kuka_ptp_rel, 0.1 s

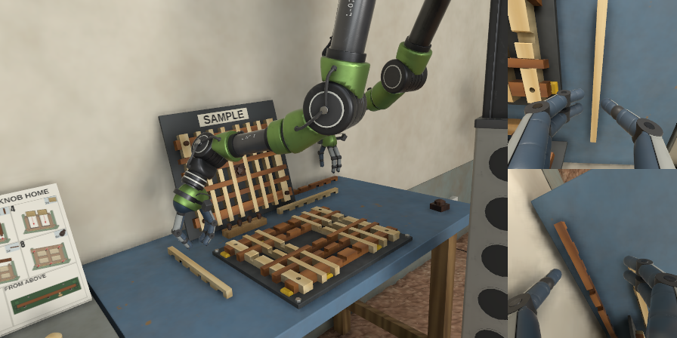R joints 18 21 52 -8 -33 -168, 610 -398 90, 0 0 -100, -91 41 0, 90, tips 0 -54 146, 12 53 147, -12 53 147. L joints 13 6 73 -40 -67 -100, 490 377 90, 0 -1 -100, 17 99 -1, 24, tips 0 21 145, 12 -20 146, -12 -20 146. Torso joints 824. Base. Camera -251 863 494, 70 -67 -25, -70 -70 -8

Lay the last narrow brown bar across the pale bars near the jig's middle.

R: GRIP(89.9)
